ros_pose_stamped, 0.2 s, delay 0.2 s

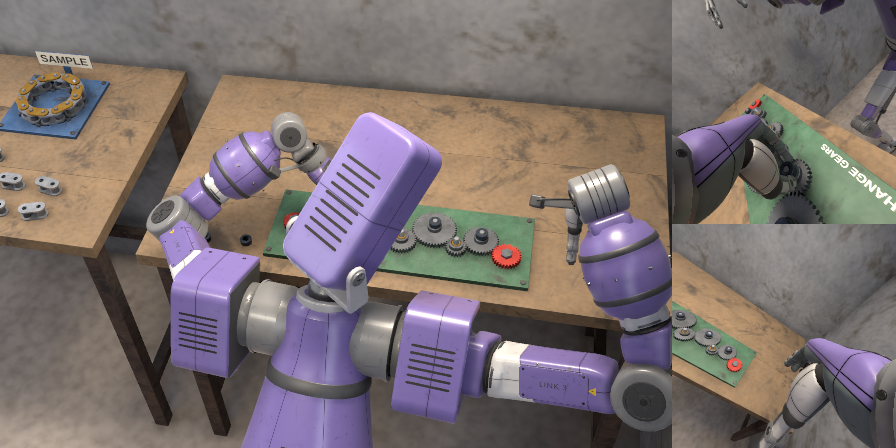R 320 -364 307, 0 0 -100, 100 0 0, 96, tips 15 -12 123, 21 106 124, 4 106 125, -13 107 122. L 475 97 57, 0 -2 -100, 16 99 -2, 19, tips 15 -28 124, 24 -62 126, 6 -63 126, -10 -43 56. Base. Camera -677 -317 1390, 63 23 -74, 28 -96 -6
right_pose: {position: {x: 0.3201, y: -0.3645, z: 0.3065}, orientation: {x: -0.707, y: -0.707, z: 0.000, w: 0.000}}
right_gripper: {position: 0.0960}
right_thumb: {thumb_x: 0.0149, thumb_y: -0.0120, thumb_z: 0.1231}
right_index: {index_x: 0.0211, index_y: 0.1056, index_z: 0.1242}
right_middle: {middle_x: 0.0039, middle_y: 0.1063, middle_z: 0.1253}
right_ring: {ring_x: -0.0125, ring_y: 0.1067, ring_z: 0.1216}
left_pose: {position: {x: 0.4746, y: 0.0971, z: 0.0570}, orientation: {x: -0.080, y: -0.997, z: 0.009, w: 0.000}}
left_gripper: {position: 0.0194}
left_thumb: {thumb_x: 0.0152, thumb_y: -0.0283, thumb_z: 0.1242}
left_index: {index_x: 0.0235, index_y: -0.0621, index_z: 0.1256}
left_middle: {middle_x: 0.0057, middle_y: -0.0633, middle_z: 0.1259}
left_ring: {ring_x: -0.0100, ring_y: -0.0431, ring_z: 0.0556}
base: {forward: 0.0000, left: 0.0000, turn_left: 0.000}

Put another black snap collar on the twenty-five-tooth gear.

right_pose: {position: {x: 0.3201, y: -0.3642, z: 0.3066}, orientation: {x: -0.707, y: -0.707, z: 0.000, w: 0.000}}
left_pose: {position: {x: 0.4754, y: 0.0987, z: 0.0638}, orientation: {x: -0.078, y: -0.997, z: 0.019, w: 0.003}}
left_gripper: {position: 0.0250}
left_thumb: {thumb_x: 0.0152, thumb_y: -0.0264, thumb_z: 0.1242}
left_index: {index_x: 0.0235, index_y: -0.0663, index_z: 0.1256}
left_middle: {middle_x: 0.0057, middle_y: -0.0675, middle_z: 0.1260}
left_ring: {ring_x: -0.0100, ring_y: -0.0432, ring_z: 0.0557}
base: {forward: 0.0000, left: 0.0003, turn_left: 0.000}
